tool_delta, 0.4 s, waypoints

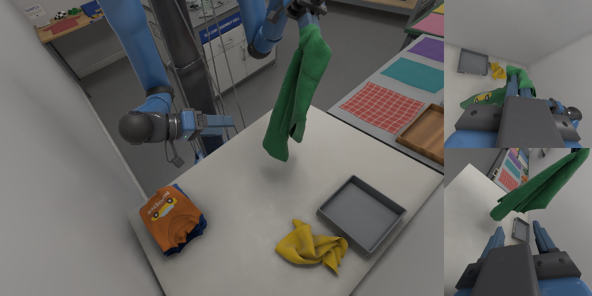R -66 424 409, 86 42 29, 51 -79 -35, 62. L 169 273 502, 5 47 -88, -80 -52 -32, 7. Base. Camera 796, -13 78 61, 99 16 0

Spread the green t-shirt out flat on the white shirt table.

R496501505499503515500 L491494507508499478501 B500500500
